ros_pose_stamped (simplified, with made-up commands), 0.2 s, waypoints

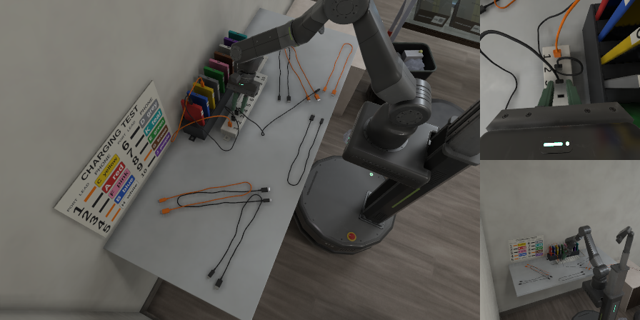R 603 158 55, -1 51 -86, 100 2 0, 24. Base. Camera 289 785 991, 20 -41 -89, -90 -44 0
pose: {position: {x: 0.6027, y: 0.1579, z: 0.0550}, orientation: {x: -0.674, y: -0.690, z: -0.186, w: 0.188}}
gripper: {position: 0.0242}
base: {forward: 0.0000, left: 0.0000, turn_left: 0.000}

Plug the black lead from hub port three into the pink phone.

pose: {position: {x: 0.6027, y: 0.1566, z: 0.0564}, orientation: {x: -0.674, y: -0.690, z: -0.185, w: 0.188}}
gripper: {position: 0.0297}
base: {forward: 0.0001, left: -0.0001, turn_left: 0.001}
